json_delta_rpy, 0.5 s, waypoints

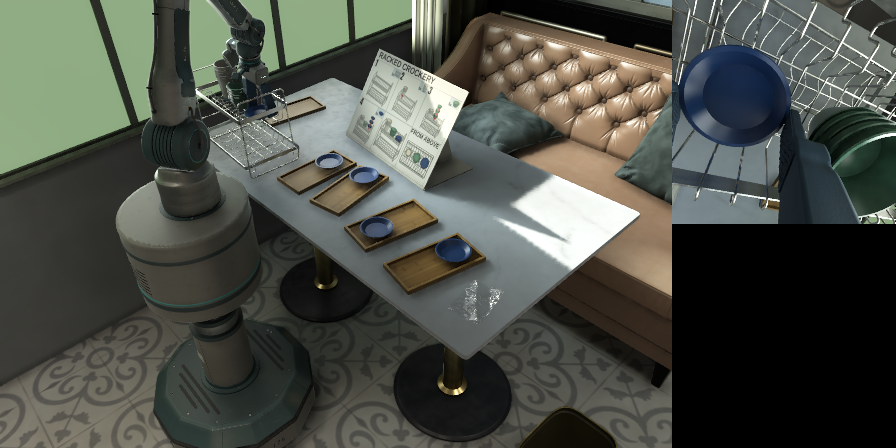R 395 263 925, -1 16 -99, -9 98 16, 86. Base. Camera -389 -1217 1717, 46 64 -62, 78 -63 -7

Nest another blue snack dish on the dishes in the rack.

{"arm": {"position": {"x": -0.3, "y": 0.5, "z": -5.3}, "rotation": {"roll": 0.0, "pitch": 0.1, "yaw": 0.0}, "grip": 1.00}, "base": {"forward": 0.1, "left": 0.0, "turn_left": 0.0}}
